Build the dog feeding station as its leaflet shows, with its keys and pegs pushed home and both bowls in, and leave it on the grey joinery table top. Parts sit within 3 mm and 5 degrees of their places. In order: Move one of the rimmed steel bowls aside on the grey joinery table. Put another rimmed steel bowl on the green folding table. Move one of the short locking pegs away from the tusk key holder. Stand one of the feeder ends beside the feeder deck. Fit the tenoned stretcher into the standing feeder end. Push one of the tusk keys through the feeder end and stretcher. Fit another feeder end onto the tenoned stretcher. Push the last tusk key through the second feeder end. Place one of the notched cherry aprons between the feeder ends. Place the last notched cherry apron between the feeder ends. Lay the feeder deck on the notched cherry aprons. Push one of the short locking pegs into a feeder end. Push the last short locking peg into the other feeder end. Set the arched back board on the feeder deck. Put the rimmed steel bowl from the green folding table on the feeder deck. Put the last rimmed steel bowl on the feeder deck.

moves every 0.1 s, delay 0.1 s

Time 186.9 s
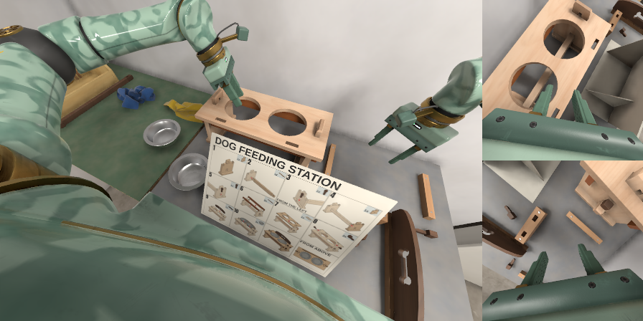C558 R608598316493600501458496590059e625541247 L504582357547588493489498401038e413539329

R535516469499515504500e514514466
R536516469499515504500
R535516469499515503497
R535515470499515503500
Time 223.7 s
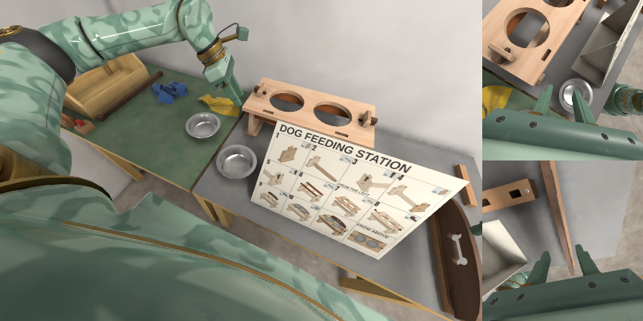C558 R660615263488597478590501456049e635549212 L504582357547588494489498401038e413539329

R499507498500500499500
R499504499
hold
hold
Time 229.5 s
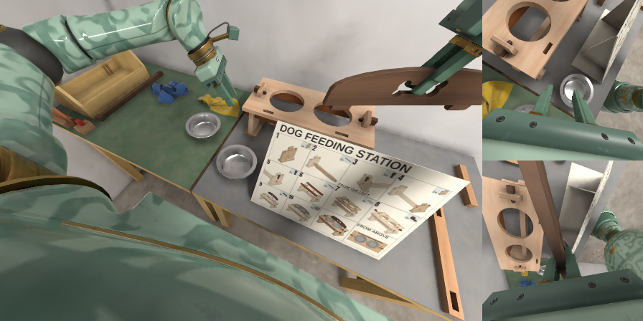C558 R587552325473596498498497400012e615525259 L498582357547588494489498401038e408538326

R468527532501512500500
R470530530501512500500e475526523
R471533529501512500500
R471534528501512500500
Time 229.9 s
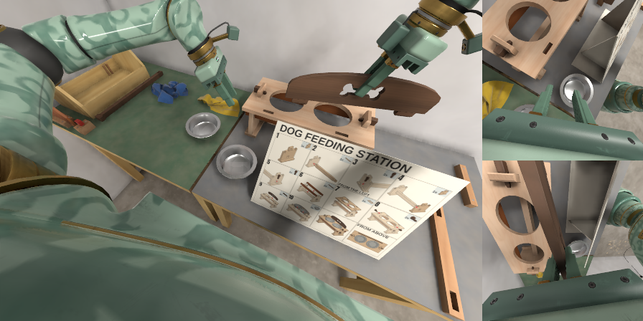C558 R571566341473596504477498403012e602537272 L498582357547588494489498401038e408538326

R471534528501512500500
R473534527500512499500
R478533523500510499500
R483530517501507500500e480511507
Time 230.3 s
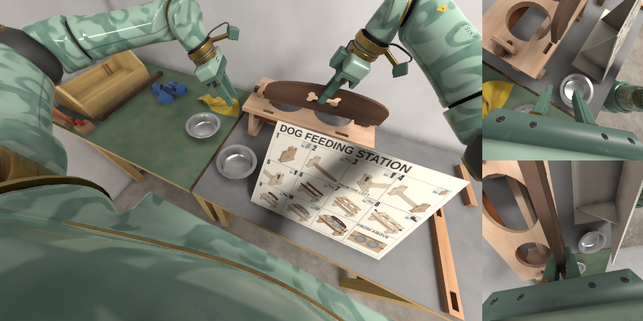C558 R560579351474596507462497408012e591543278 L498582357547588494489498401038e409538326

R492522509
R499516502501501500500
R502510500
R501505500
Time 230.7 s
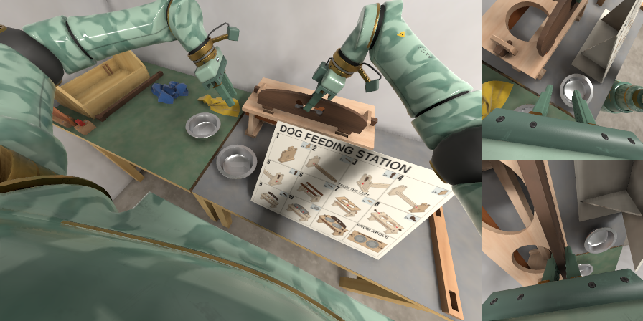C558 R557588355474596510457498410012e585547280 L498582357547588494489498401038e409538326

hold
hold
hold
R502502500501500499500
R503506502501501498500
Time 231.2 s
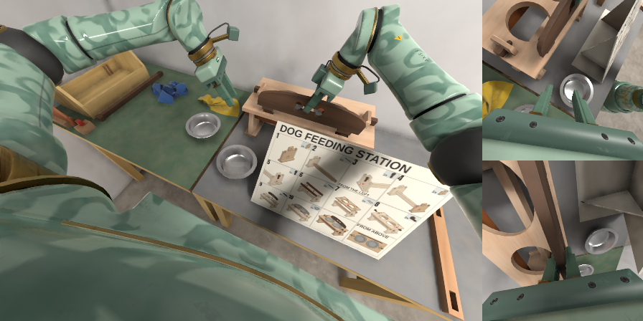C558 R557589355474596510457498410012e585548280 L498582357547588494489498401038e409538326

R502508502
R501508501501500499500
R500509500
R500509500
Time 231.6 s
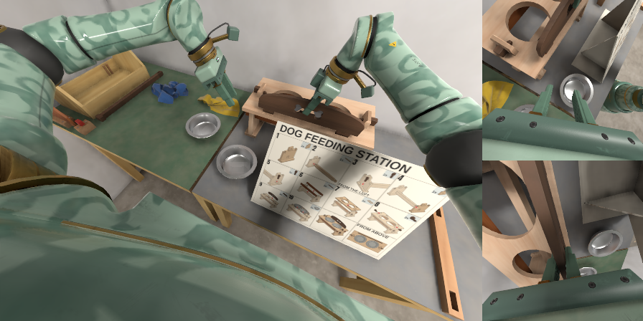C558 R558593356477597511457500410012e585550279 L498582357547588494489498401038e409538326

R500507499
R500504499
hold
hold
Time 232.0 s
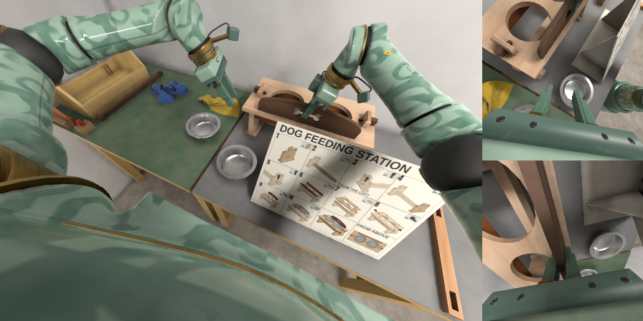C558 R558596356477597512457500410012e585552279 L498582357547588494489498401038e409538326

hold
R500499499500500500522
hold
hold
hold
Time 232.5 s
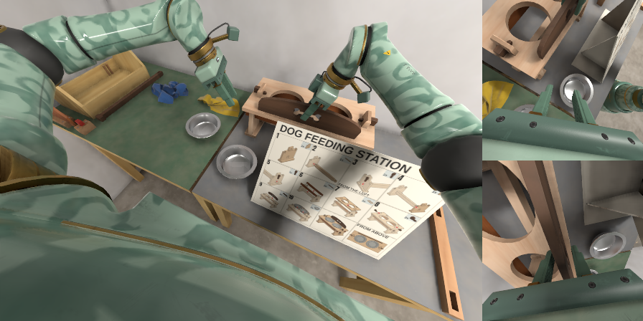C558 R558596356477597512457501410034e585552279 L498582357547588494489498401038e409538326

hold
hold
R502492499 L490508505500499500504
R504484498 L479517510500498500510
R505477497 L472523513500497499500
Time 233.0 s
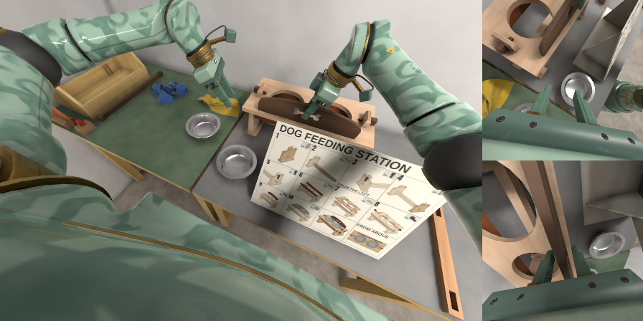C558 R559594356477597512457501410034e585551279 L495585359547588494490498400048e407539326

R506474496 L468526515501497499506
R506477497 L467528517501496500500
R505482497 L467528517500496500506
R503488498 L466529517500497500500
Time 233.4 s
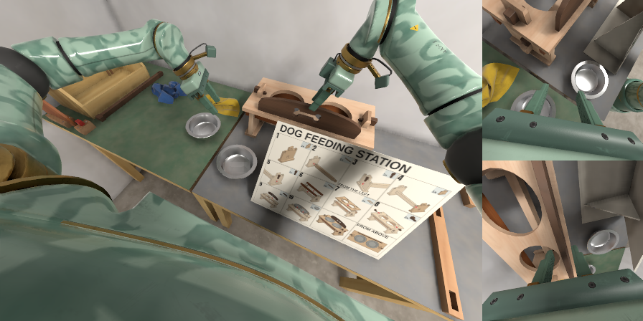C558 R561584355477597512457501410034e588546279 L481597366548588497496499400060e401542321

R501494499 L467528516500497499505
L467528516501496499500
L466528517501496500506
L467528517501496500500
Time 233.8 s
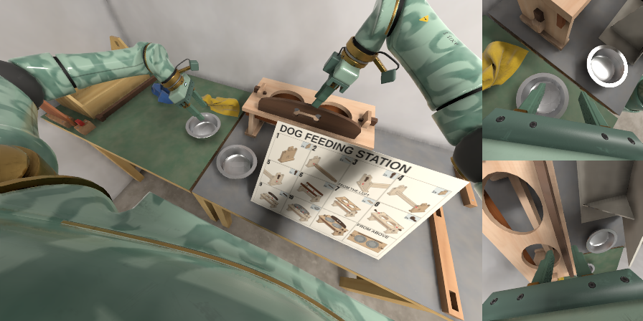C558 R562582354477597512457501410034e589544279 L467609374549587500501499400071e397546318

L469528516500496500503
L477527513500497500500
L486525510
L495519506501499500500
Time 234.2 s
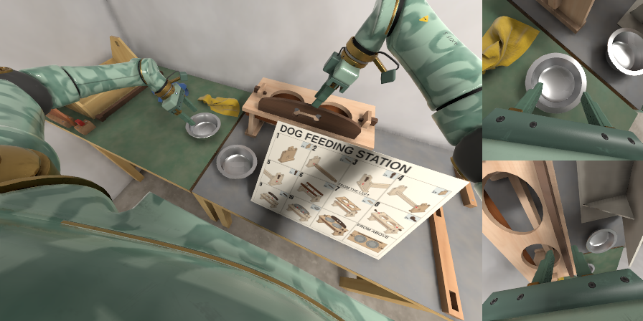C558 R562582354477597512457501410034e589544279 L455622381550587502505499400074e398550317

L503512502
L504506500
L503503499
L501501499
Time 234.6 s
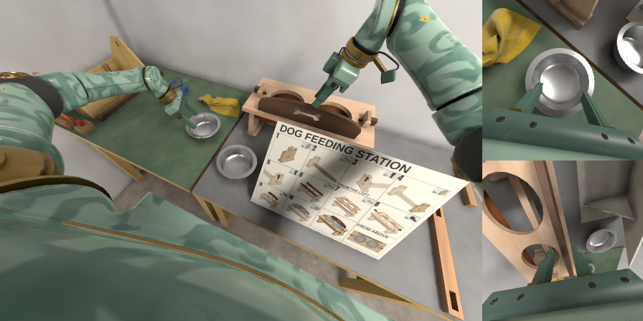C558 R562582354477597512457501410034e589544279 L456627382550587503506500400074e400553319

hold
hold
L505507501500499500500
L509515502
L511519503500499500500
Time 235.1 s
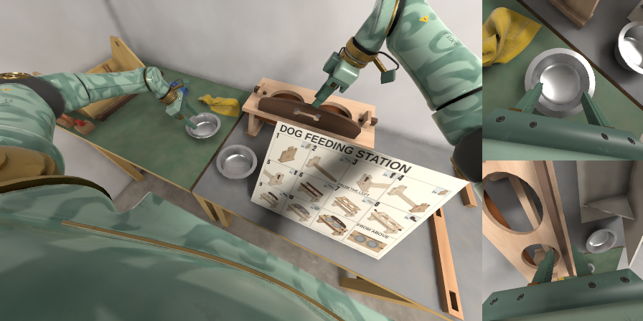C558 R562582354477597512457501410034e589544279 L457628382550587503507500400074e401554319

L511519503
L510518501
L508514500
L506510500
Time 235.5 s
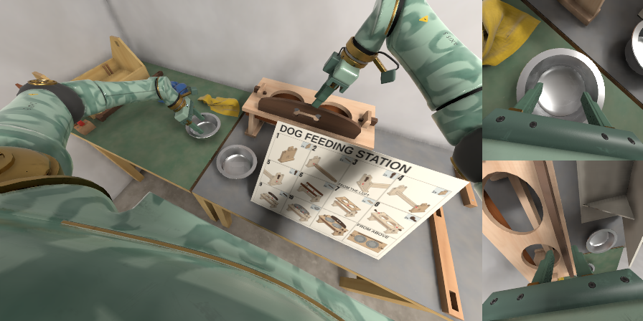C558 R562582354477597512457500410034e589544279 L461637383550587503507499400074e406558322

L504505500501500500536
hold
hold
L499498500
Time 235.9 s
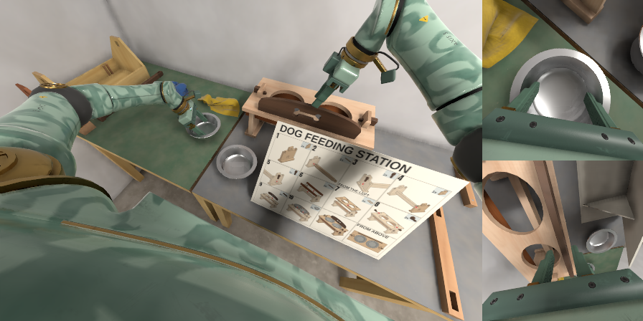C558 R562582354477597512457500410034e589544279 L463640383550587504507500400089e408560322

L500497500
hold
hold
hold
